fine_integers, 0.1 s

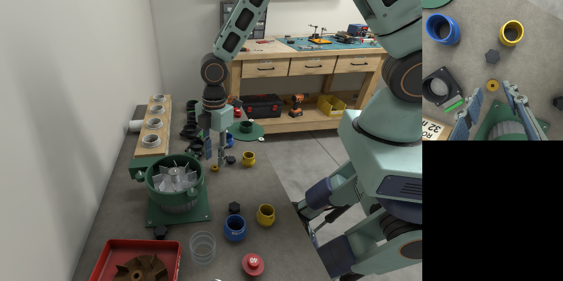R 468 12 60, 0 1 -100, -87 50 1, 45. Base. Camera 356 551 505, 18 -80 -57, -98 -21 -2
46775,1219,5973,15677,-27207,-111,4455,0,0,0

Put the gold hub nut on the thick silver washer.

46853,1282,3673,15680,-27210,-114,4455,3,-7,0
